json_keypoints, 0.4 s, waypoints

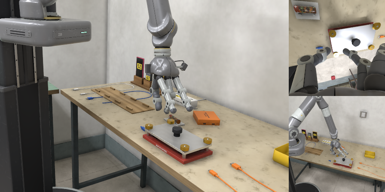R 493 122 116, 13 -10 -99, 78 -61 16, 38, tips 0 -32 176, 30 125 157, 0 29 178, -30 125 157. Base. Camera 874 -800 458, -42 86 -30, 89 46 5
{"arm": {"points": [477.3, 133.9, 234.5, 470.2, 139.2, 111.4, 515.0, 104.3, 120.8], "thumb": [0.0, -31.9, 175.6], "index": [30.3, 124.6, 157.2], "middle": [0.0, 29.0, 177.9], "ring": [-30.3, 124.6, 157.1]}, "base": [0.0, 0.0, 0.000]}

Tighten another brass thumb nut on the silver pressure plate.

{"arm": {"points": [464.1, 103.9, 235.4, 454.0, 101.7, 112.4, 511.1, 104.8, 121.3], "thumb": [0.0, -32.0, 175.6], "index": [30.3, 124.0, 157.9], "middle": [0.0, 29.1, 177.9], "ring": [-30.3, 124.9, 157.3]}, "base": [-0.2, 0.0, 0.000]}
